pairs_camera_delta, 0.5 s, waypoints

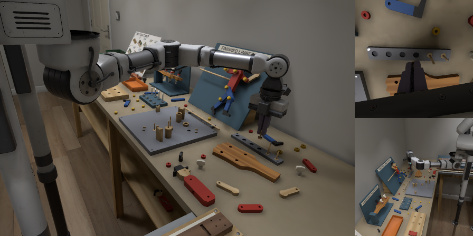R 290 45 789, -5 91 42, 74 32 -59, 4. Base. Camera 440, 5 -90 -43

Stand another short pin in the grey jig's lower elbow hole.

position x=-103 y=-73 z=+14 rotation rx=+0.5 ry=+0.1 rz=-0.1 grip=-3 | base forward=+0 left=+0 turn_left=+0.0
